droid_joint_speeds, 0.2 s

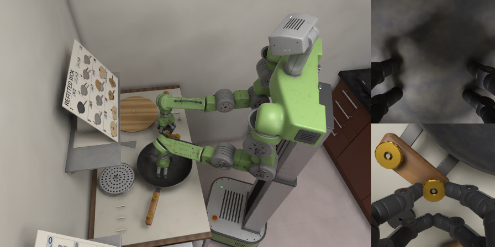R joints -19 6 65 25 40 -118 11, 548 -39 102, 0 0 -100, 68 74 0, 18, tips 18 -16 147, 18 18 147, -18 5 143, -18 -6 143. L joints -4 -20 84 19 31 -101 133, 491 166 31, 0 0 -100, 13 -99 0, 70, tips 18 43 147, 18 -43 147, -18 -43 147, -18 43 147. Torso joints 781. Base. Camera 200 825 1327, 16 -61 -78, -96 -29 2

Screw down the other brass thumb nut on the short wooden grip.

[0.01, -0.24, 0.43, -0.28, -0.07, 0.13, 2.10, 0.98, 0.000, 0.000, 0.000, 0.000, 0.000, 0.000, 0.000, 0.000, 0.000, 0.000, 0.000, 0.000, 0.00, 0.01, 0.00, 0.00, 0.00, -0.01, 0.00, 0.44, 0.000, 0.000, 0.000, 0.000, 0.000, 0.000, 0.000, 0.000, 0.000, 0.000, 0.000, 0.000, -0.004, 0.000, 0.000, 0.00]
